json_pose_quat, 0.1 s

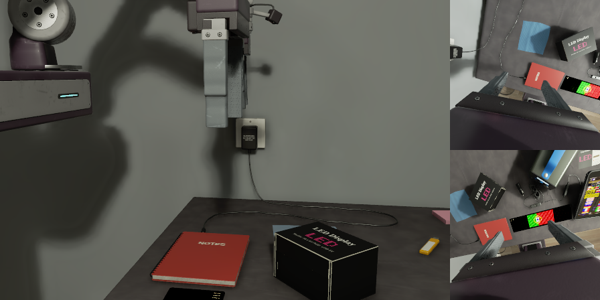R 446 -30 1049, 0 0 -100, 0 -100 0, 110. L 413 338 1039, 4 2 -100, 8 -100 -2, 85. Camera 540 -561 1096, -17 97 -18, 98 18 -1
{"right": {"position": [0.446, -0.030, 1.049], "rotation": [0.001, 1.000, 0.000, 0.000], "gripper": 0.110}, "left": {"position": [0.413, 0.338, 1.039], "rotation": [0.011, -0.999, -0.039, -0.022], "gripper": 0.085}}

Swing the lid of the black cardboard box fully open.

{"right": {"position": [0.413, -0.059, 1.049], "rotation": [0.001, 1.000, 0.000, -0.001]}, "left": {"position": [0.433, 0.291, 1.038], "rotation": [0.021, -0.994, -0.096, -0.055], "gripper": 0.070}}
